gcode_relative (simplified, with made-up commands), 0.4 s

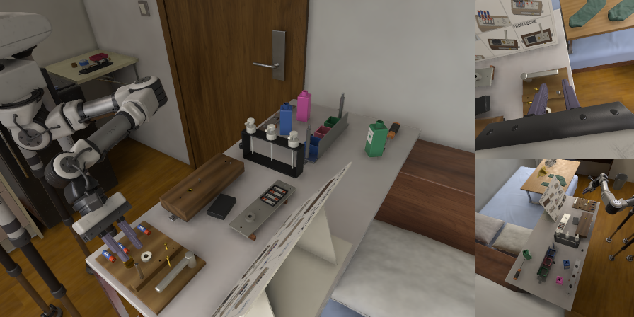R 715 -210 124, 62 -14 -78, -22 -98 0, 28. Base. Camera 1139 -515 679, -34 73 -59, 93 37 -7

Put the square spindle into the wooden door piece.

G91 G1 X0.1 Y0.1 Z-10.9
